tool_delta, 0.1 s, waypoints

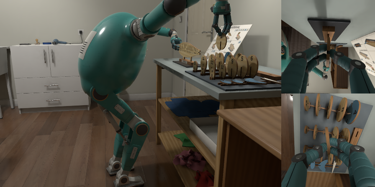R 399 2 1230, 7 100 4, 92 -8 37, 0, tips 0 -8 145, 12 9 146, -12 9 146. L 298 113 1896, 13 47 -87, 99 -1 14, 0, tips 0 9 145, 12 -8 146, -12 -8 146. Base. Camera 1017, 0 24 97, 100 1 0

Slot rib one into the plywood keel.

R565517477501501479499t500520489i500484492m500484492 L500500499501501500499t500480489i500516493m500516493 B500501500
